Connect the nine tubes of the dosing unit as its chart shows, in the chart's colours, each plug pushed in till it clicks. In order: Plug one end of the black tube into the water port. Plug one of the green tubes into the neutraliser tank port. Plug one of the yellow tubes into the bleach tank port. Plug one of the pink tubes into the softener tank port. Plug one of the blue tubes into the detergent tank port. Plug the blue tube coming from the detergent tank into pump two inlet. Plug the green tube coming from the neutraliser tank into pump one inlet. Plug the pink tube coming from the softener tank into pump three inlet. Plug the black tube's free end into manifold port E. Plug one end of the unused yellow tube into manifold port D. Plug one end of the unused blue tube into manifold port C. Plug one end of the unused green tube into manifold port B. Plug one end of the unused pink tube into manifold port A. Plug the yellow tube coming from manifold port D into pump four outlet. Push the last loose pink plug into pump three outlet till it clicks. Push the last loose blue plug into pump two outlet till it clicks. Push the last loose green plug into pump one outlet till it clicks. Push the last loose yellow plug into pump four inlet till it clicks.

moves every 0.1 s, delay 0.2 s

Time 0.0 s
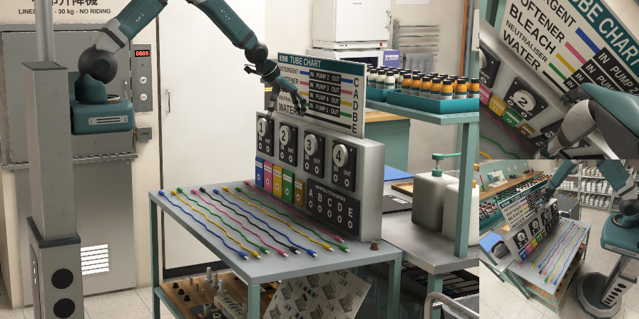C512 R536584822500600500591500541096t515488623i521606624m504606625e448476779

hold
Rm500498500
Ri498500500m500481499
Ri496500500m500456485
Ri495500500m501445462
Rm502459456
Ri498500500m502482469
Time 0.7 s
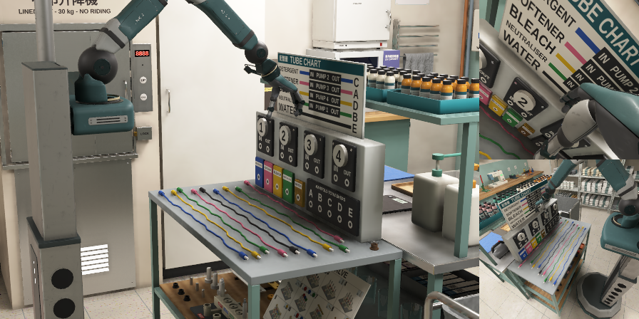C512 R536584822500600500591500541081t515488623i518606624m504561609e448476779

Rm501496487
Rm500499494
Rt500501500i499499500m500500495
R495502500t500511501i499489501
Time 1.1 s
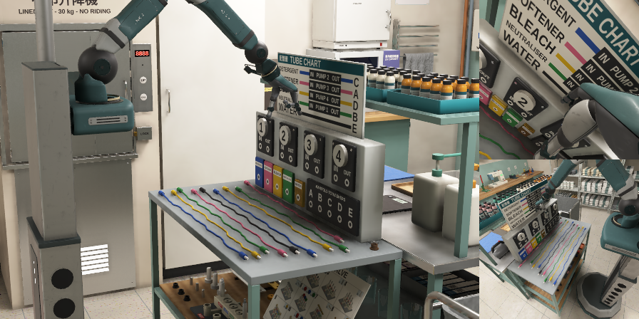C512 R536584822500600500591500541072t515488623i516605624m506544578e448476779

R487505501501500500500t500514501
R478508502502501500500t500515501i500486501
R470512503503501500500t500513500i501487500
R463516504504501500500t500513500i501487500
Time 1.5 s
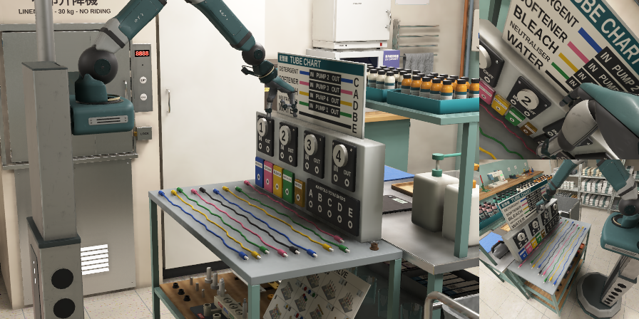C512 R531586823500600501591499541052t515501624i515593625m506544574e447474779

R458519506504501501500t500513500i500488500
R454522510505501501500t500512500i500488500
R452526513506501501500t500510500i500488500
R453528517507500501500t500509500i500488500
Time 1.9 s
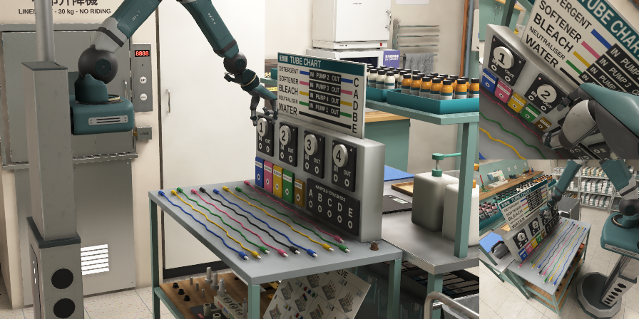C512 R514593825500600507592497539028t515517624i515576625m506544574e442472781

R456530520507500502500t500509500i500495500
R459532524508500503500t500503500i500496500
R462533527508500503500t500504500
R465534531509500503500t500504499i500494499
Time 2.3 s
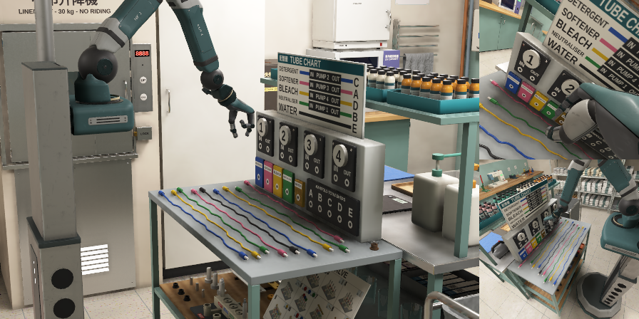C512 R496606833498598518592495539014t515526625i516567625m506544574e443475789

R469535534509500503500t501515496i502484495m500500497
R474536537509500504500t500506499i500494499m500500499
R476537538510501504500t500497501i499505501m500500501
R477537538510501505500
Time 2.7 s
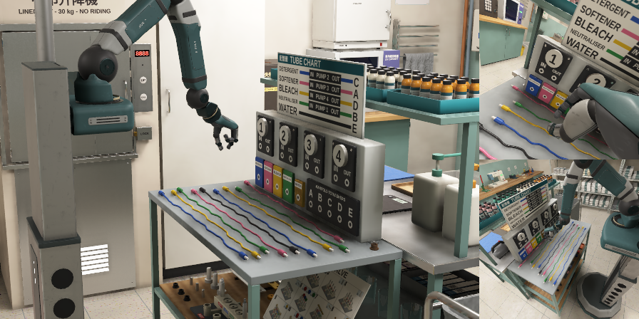C512 R481622848492595531593495538000t516536623i516556623m506544572e445487802

R477536538509501505500
R477535536509501505500
R477533533509501505500
R478529528508500504500
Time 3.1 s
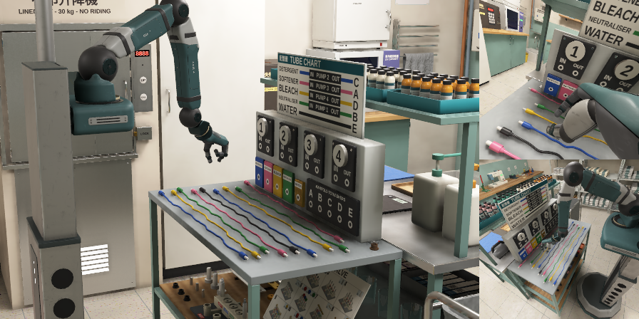C512 R473635862487590542593497536010t515529624i515564625m506544574e445503816

R480524523506500504500
R483519517505500503500
R487513512503500502500
R491508506502500501500
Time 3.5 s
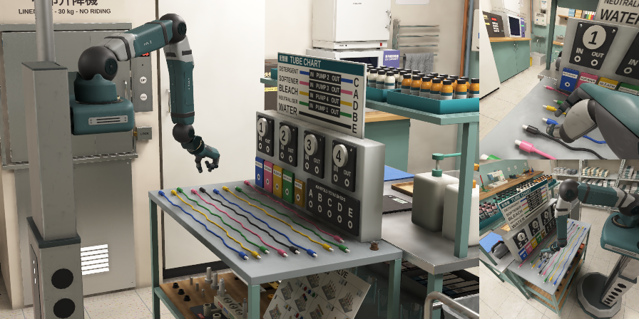C512 R464646872482585550594499535010t515529624i515564625m506544574e442516824

R496503502501500501500
hold
hold
R500500500
